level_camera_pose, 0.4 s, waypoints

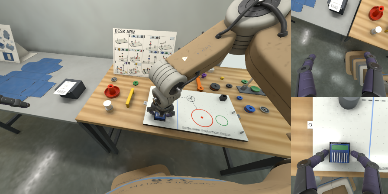R 76 467 293, 5 96 29, 98 0 -18, 60, tips 0 -38 145, 0 38 146. L -419 243 167, -6 96 29, 98 0 22, 126, tips 0 75 146, 0 -74 147. Base. Head -13 49. Camera 1321, 0 75 66, 100 0 0
R519617323505596529598500482060t500500500i500500500 L395561292494596529598500522126t500500500i500500500 B500500500 E500500

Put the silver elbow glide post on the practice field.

R519616323505596529598500482067t500496500i500503500
